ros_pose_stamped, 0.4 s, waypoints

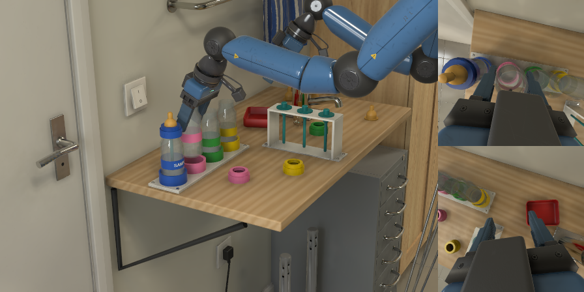R 545 -250 175, 57 10 -82, 18 -98 0, 65. L 696 39 133, 40 -15 -91, -34 -94 0, 55. Base. Camera 260 1647 731, 20 -91 -37, -98 -21 -2
right_pose: {position: {x: 0.5446, y: -0.2499, z: 0.1752}, orientation: {x: -0.949, y: -0.087, z: -0.301, w: 0.027}}
right_gripper: {position: 0.0654}
left_pose: {position: {x: 0.6960, y: 0.0391, z: 0.1333}, orientation: {x: 0.962, y: -0.168, z: 0.214, w: 0.038}}
left_gripper: {position: 0.0546}
base: {forward: 0.0000, left: 0.0000, turn_left: 0.000}

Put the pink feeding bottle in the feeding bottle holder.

right_pose: {position: {x: 0.5446, y: -0.2501, z: 0.1752}, orientation: {x: -0.949, y: -0.087, z: -0.301, w: 0.027}}
left_pose: {position: {x: 0.6953, y: 0.0389, z: 0.1208}, orientation: {x: 0.962, y: -0.168, z: 0.212, w: 0.038}}
left_gripper: {position: 0.0520}
